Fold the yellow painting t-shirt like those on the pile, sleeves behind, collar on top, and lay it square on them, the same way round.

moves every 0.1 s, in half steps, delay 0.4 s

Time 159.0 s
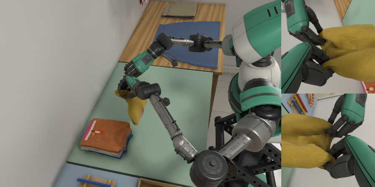C542 R472688487434574516460484410000t515543622i518560626m503557626r488551622l472552609e558692557 L465688457434574516492514401003t515457621i521439626m503440626r488446621l472444609e538670357

R443500476501500508500 L440500475501500508500
R444500484501500508500 L444500482501500506500e485502517
R445502490500500508500 L445502490501500506500e482502522
R444504494 L446502494501500506500e477504529
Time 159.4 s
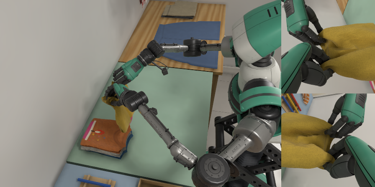C542 R459687477431571516460482410000t515543622i518560626m503557626r488551622l472552609e550691547 L452687448431570516491514401003t515457621i521439626m503440626r488446621l472444609e537672358

R444504496501500506500 L446504496501500506500e479508530
R447506498501500506500 L446506496501500506500e478508533
R449508497501500506500 L447508498501500506500r500501500
R449508501501500506500 L449508501
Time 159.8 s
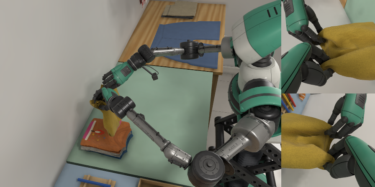C542 R446687473428567517461481410000t515543622i518560626m503557626r488551622l472552609e546689540 L439687444428567517490514402003t515457621i521439626m503440626r488446621l472444609e534673362

R452506503 L452508503501500504500
R456506504501500504500 L456508504501500504500
R460508503501500504500 L460506505501498504500
R464506505 L462504505501498504500
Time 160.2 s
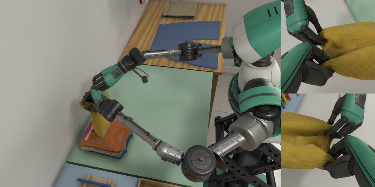C542 R435689473425564517462480410000t515543622i518560626m503557626r488551622l472552609e544686533 L428689444426564518489515402003t515457621i521439626m503440626r488447622l472444609e529675369

R467506506501500504500 L466504504501500504500
R471504506 L471504506501500504500
R478504504 L479504506
hold
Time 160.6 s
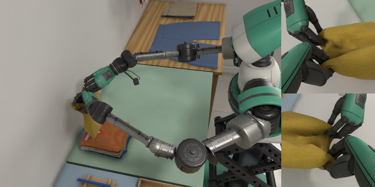C542 R426690474424563518462480410000t515543622i518560626m503557626r488551622l472552609e542683527 L419691444424563518489515402003t515457621i521439626m503440626r488447622l472444609e525676377

hold
R502498500
hold
hold
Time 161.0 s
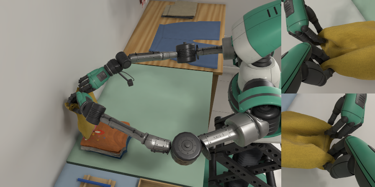C542 R422691475423562518463480409000t515543622i518560626m503557626r488551622l472552609e541681523 L415692445423562518489515402003t515457621i521439626m503440626r488447622l472444609e523676383

hold
hold
L500498500
hold
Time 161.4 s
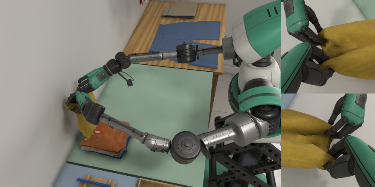C542 R422691474423562518463480409000t515543622i518560626m503557626r488551622l472552609e541681523 L415691445423561518489515402003t515457621i521439626m503440626r488447622l472444609e523676383

hold
hold
hold
hold
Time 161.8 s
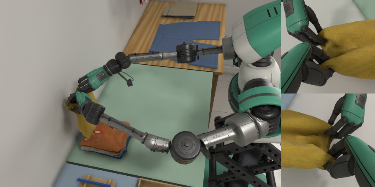C542 R422691474423562518463480410000t515543622i518560626m503557626r488551622l472552609e541681523 L415691445423561518489515402003t515457621i521439626m503440626r488447622l472444609e523676383

hold
hold
hold
hold
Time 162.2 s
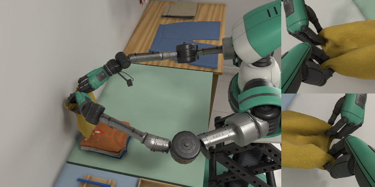C542 R422691474423562518463480410000t515543622i518560626m503557626r488551622l472552609e541681523 L415691445423561518489515402003t515457621i521439626m503440626r488447622l472444609e523676383

hold
hold
R498500502501502506500 L500498500501500504500
R496500503502502512500 L498500502504502509500
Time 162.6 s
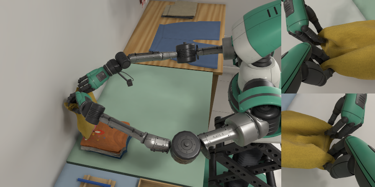C542 R422691474423562518463480410000t515543622i518560626m503557626r488551622l472552609e541681523 L415691445423561518489515402003t515457621i521439626m503440626r488447622l472444609e523676383

R494502503503502516500 L494502503505502513500
R494500503503500518500 L493502503505500517500
R494502503504500522500 L493500505506500521500
R493502503506500523500 L493502503506500523500
R491504504506500523500 L493502503506500523500e507522495
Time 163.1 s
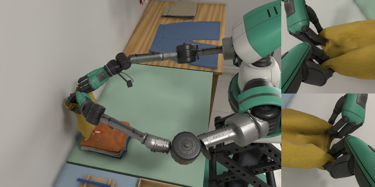C542 R421691475420557519463478410000t515543622i518560626m503557626r488551622l472552609e541683524 L414692446420557520487516402003t515457621i521439626m503440626r488447622l472444609e523678382

R491502504506500523500 L491504504504500524500e506524499
R491504504504500524500 L490506502504500524500
R492510501504500522500 L491510504506500521500
R490512502506500519500 L493510503506500521500
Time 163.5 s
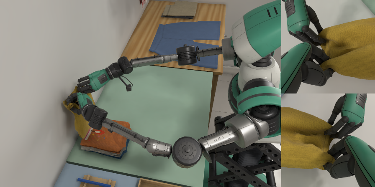C542 R419691476413545521466477409000t515543622i518560626m503557626r488551622l472552609e542687525 L412691447413545521485518403003t515457621i521439626m503440626r488447622l472444609e525683381

R492514501506500519500 L493514503506500519500
R494514503503500518500 L494514499505500515500
R496516501503500514500 L496514501505500513500
R496514501502500510500 L496512501502498512500
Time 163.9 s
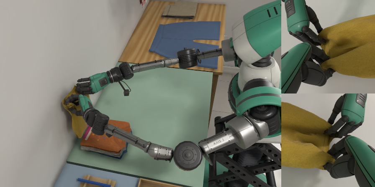C542 R417693476407529522470475408000t515543622i518560626m503557626r488551622l472552609e543692524 L410693448407529523482519403003t515457621i521439626m503439626r488447622l472444609e526690383

R498510500503500507500 L498512500501498508500
R500506500 L498506500
R500502500500500502500
hold
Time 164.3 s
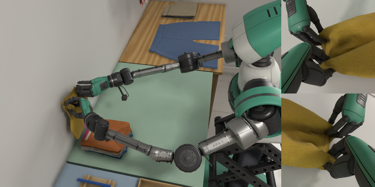C542 R415695477405519523473474407000t515544622i518560626m503557626r488551622l472552609e545695522 L408695448405519523481519404003t515457621i521439626m503439626r488447622l472444609e527695386

hold
L502498500
hold
hold
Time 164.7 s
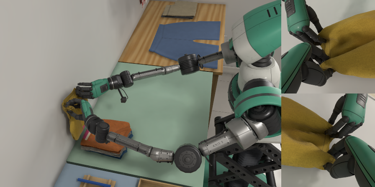C542 R415696477404517523473474407000t515544622i518560626m503557626r488551622l472552609e545696521 L408696448404518523481519404003t515457621i521439626m503439626r488447622l472444609e527696387

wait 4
R502502502 L500502502
R501508504 L503508504500502502500
R501514504500498498500 L503512504
R503516504 L503516504
R505514503 L503516504
R506516501 L507518503
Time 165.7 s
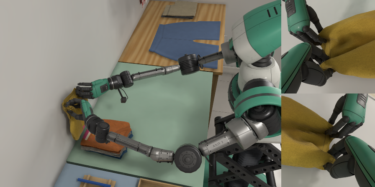C542 R415697477404517523473474407000t515544622i518560626m503557626r488551622l472552609e545697521 L408697448404517523480519404003t515457621i521439626m503439626r488447622l472444609e527697387

R507516503 L506516501
R506518501 L508516500
R510514500 L510514500
R516512497 L516510497
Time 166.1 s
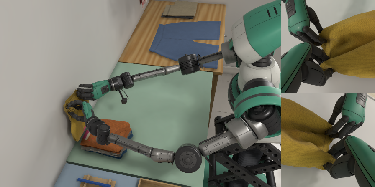C542 R416700478404518522474474407000t515544622i518560626m503557626r488551622l472552609e545697522 L409700449404517523480519404003t515457621i521439626m503439626r488447622l472444609e528699388

R529510493 L527510491
R541508488 L541508488e525510451
R548508487 L550508487e530510442
R552510486 L554508486e534510443
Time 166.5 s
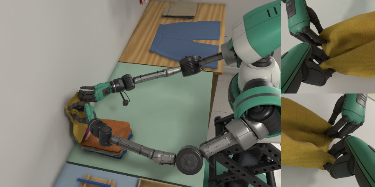C542 R418704478404518522474474407000t515544622i518560626m503557626r488551622l472552609e547701522 L411704448404517523480519404003t515457621i521439626m503439626r488447622l472444609e530701387

R554514486 L556516485500500498500e535512447
R555516488500502498500 L554516486499500496500e535506449
R555522488499502494500 L554522486499500494500
R554524486499500492500 L554524484499500494500
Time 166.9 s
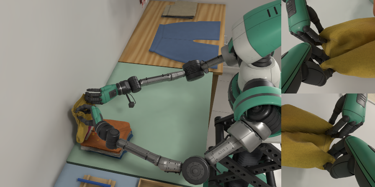C542 R428706475404518522474474407000t515544622i518560626m503557626r488551622l472552609e554711524 L421706446404517523480519404003t515457621i521439626m503439626r488447622l472444609e536704376

R550528487499500492500 L550530485497500493500
R546532487497500493500 L546532487496502491500
R543538488496500491500 L543536490498500490500
R541540488498500488500 L541542490498500488500
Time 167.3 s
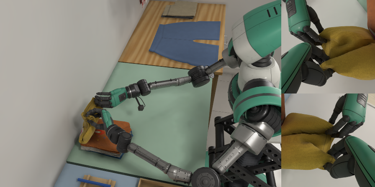C542 R438710472405521522473475407000t515544622i518560626m503557626r488551622l472552609e562721524 L431710443405520523481519404003t515457621i521439626m503439626r488447622l472444609e543705366

R535542489497500486500 L537542491497500486500
R531540492497500486500 L531538490497500486500
R525536493498500488500 L525534491498500488500
R521530494498500488500 L521530494498502488500e504482487
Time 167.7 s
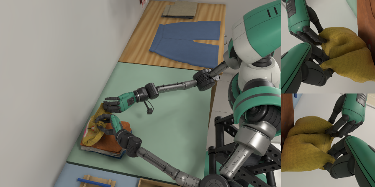C542 R447717470406528522471475408000t515544622i518560626m503557626r488551622l472552609e569727524 L440718441406527522482518403003t515457621i521439626m503439626r488447622l472444609e548703359

R517528495496500491500 L517528495496502491500e500482488
R514524497496500491500 L513522495496500491500e500486492
R512524498498500490500 L512524498498500490500e501492494
R510514498499500492500 L510516498499500492500e499490496
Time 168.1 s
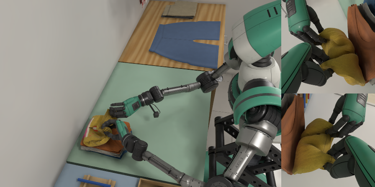C542 R452725468409536521469476408000t515543622i518560626m503557626r488551622l472552609e573729524 L446726439409536522484518403003t515457621i521439626m503439626r488447622l472444609e550701355

R507516497499500494500 L508516499499500494500
R506510497499500496500 L506510499499500496500
R504506499
R502502500500500498500
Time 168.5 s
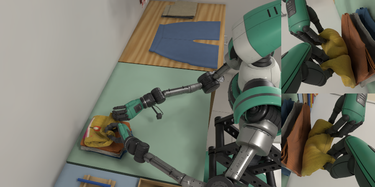C542 R455730468412542521467476409000t515543622i518560626m503557626r488551622l472552609e574730524 L448730438412542521485517403003t515457621i521439626m503439626r488447622l472444609e550698354

hold
hold
hold
hold
